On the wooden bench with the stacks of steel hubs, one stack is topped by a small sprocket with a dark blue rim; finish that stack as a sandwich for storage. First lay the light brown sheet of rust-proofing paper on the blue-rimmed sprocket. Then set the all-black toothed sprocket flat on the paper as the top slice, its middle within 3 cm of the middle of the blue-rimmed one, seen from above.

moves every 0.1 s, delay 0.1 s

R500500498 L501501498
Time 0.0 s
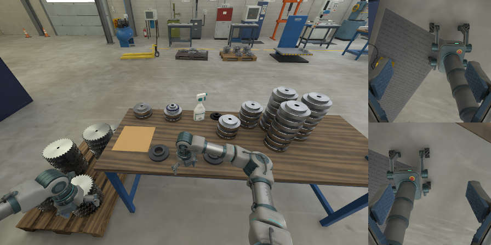C540 R500677360500600501592500539096e573636333 L396668308500600500592500539096e366589232 E476539

B501498502
B504493509
B509485518
B513478527
B518471535
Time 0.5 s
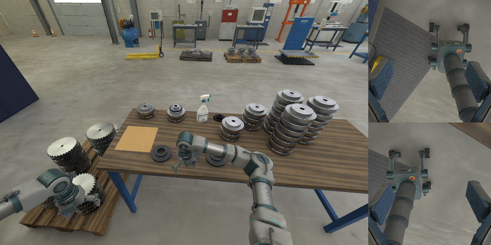C540 R501677361500600501592499539096e576636334 L397668309500600500592500539096e369589235 E476539

B522465543
B526460550
L500500499 B529455557
B532451562
B534449566
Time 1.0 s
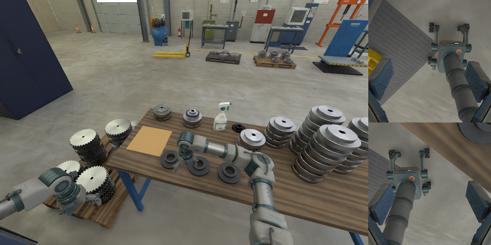C539 R501677363500600501592500539096e576636336 L397668310500600500592500539096e368589237 E476539

B537447569
B539444572
L502501508 B539441575
B539441575
B539442574
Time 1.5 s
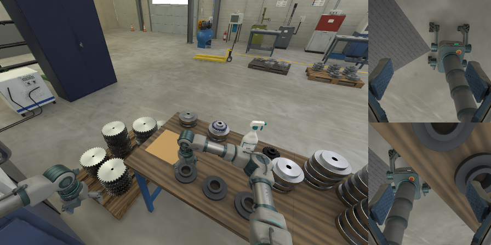C539 R503678366500600500592500539096e577636338 L398669313500600500592500539096e371589242 E476539

R501497496 B538445572
B536447569
B533450565
B530454560
B528458553
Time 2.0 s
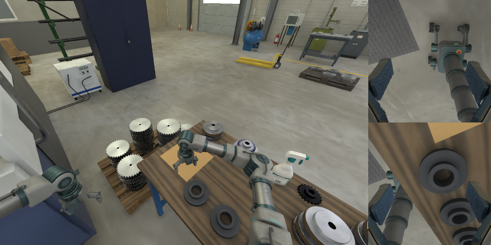C539 R501678365500600500592500539096e574636337 L397668313500600500592500539096e368589240 E476539

B524463546
B520469539
B515475532
B511482523
B506489513
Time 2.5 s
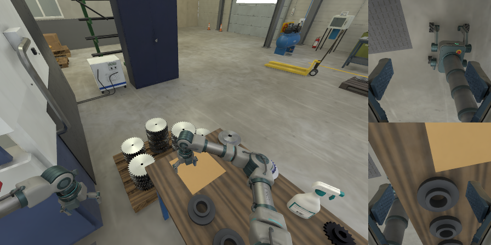C539 R501677365500600500592500539096e574636337 L396668312500600500592500539096e368589239 E476539

B502496505
hold
hold
hold
hold
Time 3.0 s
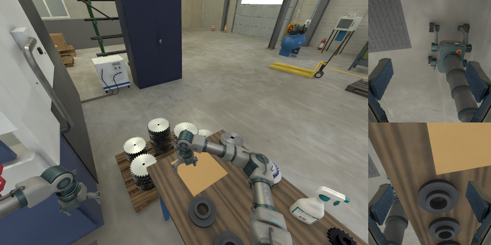C539 R502677365500600501592500539096e576636339 L397668313500600500592500539096e370589241 E476539

hold
hold
hold
hold
hold
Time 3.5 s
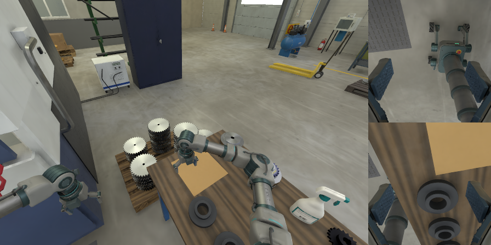C539 R502677366500600501592500539096e576636338 L398668313500600500592500539096e370589242 E476539

E497501
E479509
E449521
E416535
E392544
E386547
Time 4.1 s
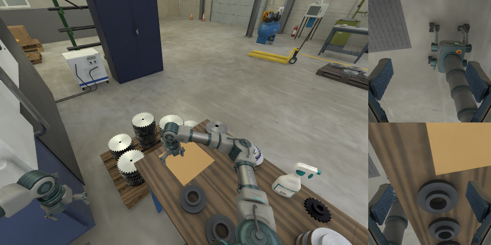C545 R470675363500600501580500559096e548634354 L381666288500600500580500560096e370587212 E463545

E399541
E429529
hold
hold
hold
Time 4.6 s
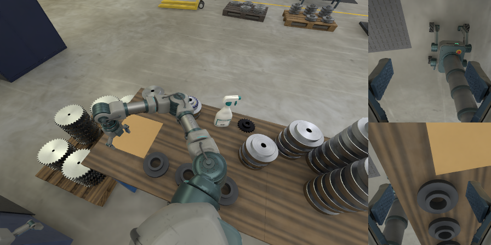C555 R416671341500600500548500588096e491630365 L366662235500600500548500588096e388583162 E438555

hold
hold
hold
R501499501500500500490
R502502507
R504506516500499500466
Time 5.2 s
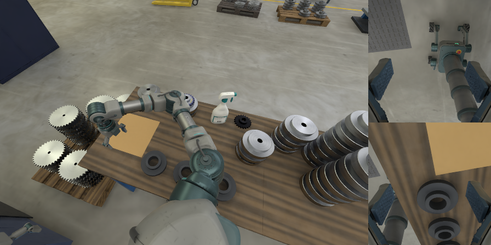C555 R415672342500600500547500588096e490631365 L366662234500600500547500588096e389583161 E437555

R505513528
R505520538500498500460
R504526542500498500460
R502530542500498500460
R499534539500498501462
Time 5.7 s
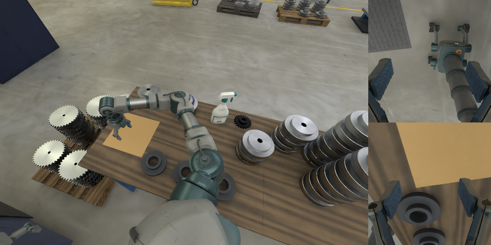C555 R416684361501600499544500590058e496634366 L366662234500600500547500588096e389583161 E437555

R498537536501498501500
R496538531501498501500
R495537526501498500500
R496529519501498500500
R496518511
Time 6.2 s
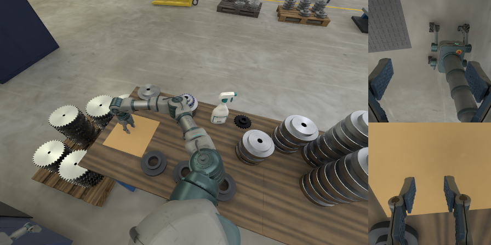C555 R415704377501600499541500591040e493640363 L366662234500600500547500588096e389583160 E437555

R498508504
hold
hold
R501498499
hold
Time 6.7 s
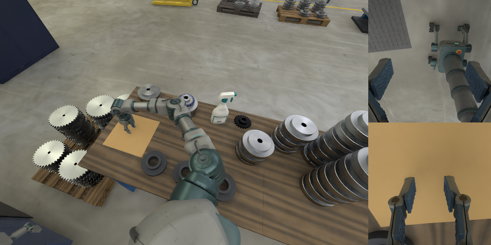C555 R414707379500600500541500591040e492641363 L366662234500600500547500588096e389583161 E437555

hold
R501497498
R501496498
hold
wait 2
R501501498
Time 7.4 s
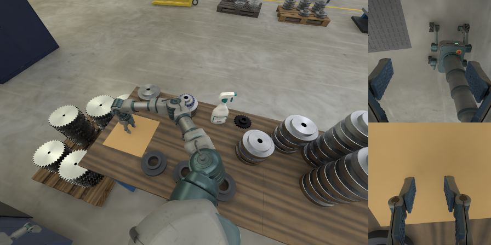C555 R414706379500600500541500591040e492641363 L366662234500600500547500588096e389583161 E437555

R501508498
R500514499
R500517500
R501518499
R501516498
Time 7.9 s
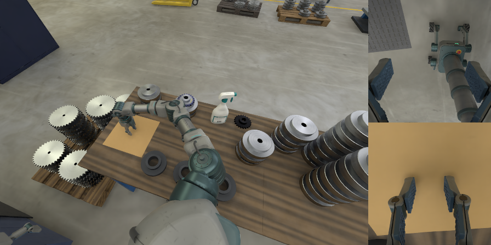C555 R414714379500600500541500591040e491644362 L366662234500600500547500588096e389583161 E437555

R501512499
R501511499500500500497
R501507499499500499508
R501505499499500499500
R502505500
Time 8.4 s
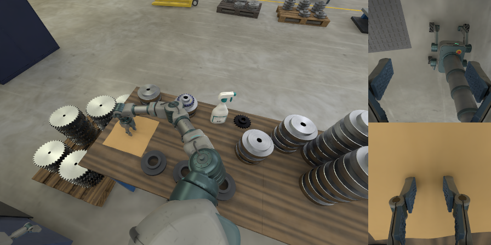C555 R413714380500600500541500591040e490645362 L366663234500600500547500588096e389583162 E437555

hold
hold
hold
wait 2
R502504500500500500490
R502503500500500500490
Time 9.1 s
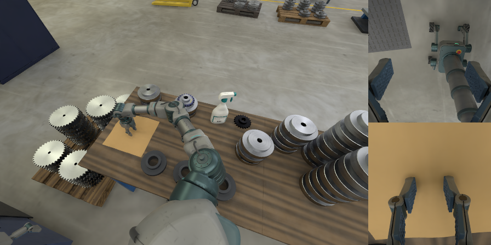C555 R413714380500600500541500591040e490645362 L366662234500600500547500588096e389583162 E437555

R502503499500500500490
hold
hold
R502502500
R502502500499500500490
